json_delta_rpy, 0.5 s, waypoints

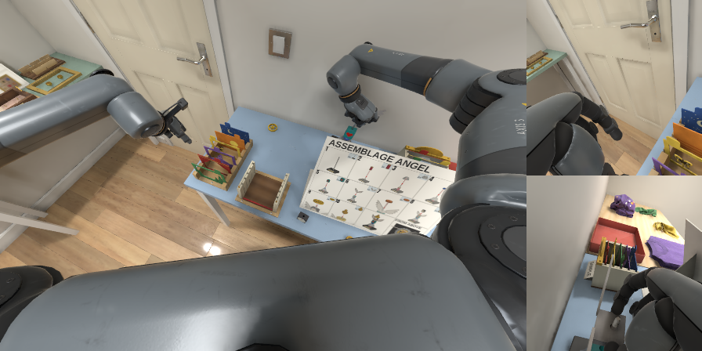R 585 -433 187, 23 -24 -94, -72 -69 0, 18, tips 16 22 108, 26 69 109, 6 45 64, -13 42 57. L 547 209 231, 11 -26 -96, -85 -52 4, 26, tips 17 -17 123, 26 -75 125, 6 -43 75, -13 -40 66. Base. Head -7 61. Camera 115 -8 680, 48 -6 -88, -12 -99 0

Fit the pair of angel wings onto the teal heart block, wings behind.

{"right": {"position": {"x": 0.0, "y": -0.3, "z": -42.7}, "grip": 0.03, "thumb": {"thumb_x": 1.1, "thumb_y": 4.7, "thumb_z": -1.3}, "index": {"index_x": -1.0, "index_y": -6.2, "index_z": -2.1}, "middle": {"middle_x": 0.0, "middle_y": 0.0, "middle_z": -0.1}, "ring": {"ring_x": 0.2, "ring_y": -0.8, "ring_z": 0.7}}, "left": {"position": {"x": 0.2, "y": 0.0, "z": -0.1}, "thumb": {"thumb_x": -0.1, "thumb_y": -0.1, "thumb_z": 0.0}, "index": {"index_x": 0.2, "index_y": 0.0, "index_z": 0.0}, "middle": {"middle_x": 0.0, "middle_y": -0.8, "middle_z": -0.7}, "ring": {"ring_x": -0.1, "ring_y": -0.3, "ring_z": -0.3}}, "base": {"forward": -0.1, "left": 0.0, "turn_left": 0.0}}
